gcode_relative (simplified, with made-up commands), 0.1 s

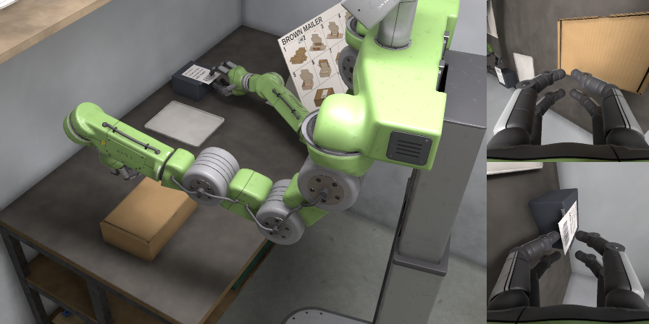R 608 -567 91, 85 -43 -32, 28 -15 95, 23, tips 19 -20 147, 18 19 147, -18 20 147, -18 -20 146. L 610 28 190, -12 -49 -86, 12 85 -51, 7, tips 19 12 146, 18 -12 146, -18 -12 146, -18 11 147. Base. Camera -15 1018 1202, 24 -71 -66, -95 -32 0

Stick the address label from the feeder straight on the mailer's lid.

T1 G91 G1 X7.3 Y-2.1 Z-3.7 A-0.2 B-0.4 C0.0 S23.8
T2 G91 G1 X0.0 Y0.0 Z0.0 A0.0 B0.0 C0.0 S7.3
